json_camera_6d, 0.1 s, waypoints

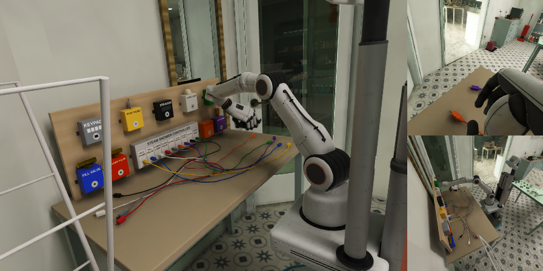R 251 -40 1442, 27 74 62, 91 1 -41, 16, tips 24 40 155, 24 93 157, 9 61 105, -14 57 94, -30 55 85. Base. Camera 485, -10 -95 -30
{"arm": {"position": [0.251, -0.040, 1.442], "rotation": [0.309, -0.677, 0.668, 0.912, 0.013, -0.410], "gripper": 0.016, "thumb": [0.024, 0.040, 0.155], "index": [0.024, 0.093, 0.157], "middle": [0.009, 0.061, 0.105], "ring": [-0.014, 0.057, 0.094], "little": [-0.030, 0.055, 0.085]}, "base": [0.000, 0.000, 0.000]}

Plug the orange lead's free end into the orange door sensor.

{"arm": {"position": [0.274, -0.027, 1.478], "rotation": [0.353, -0.679, 0.643, 0.893, 0.039, -0.448], "gripper": 0.016, "thumb": [0.024, 0.040, 0.155], "index": [0.024, 0.094, 0.157], "middle": [0.009, 0.061, 0.105], "ring": [-0.014, 0.057, 0.093], "little": [-0.031, 0.055, 0.085]}, "base": [0.000, 0.000, 0.000]}
